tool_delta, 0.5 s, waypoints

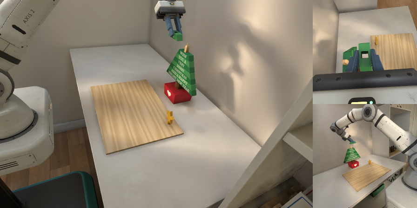R 96 202 729, 30 71 -64, -91 0 -42, 25. Base. Camera 529, 6 61 79, 100 -9 0

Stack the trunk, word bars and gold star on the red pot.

R490441509500500500476 B500500500
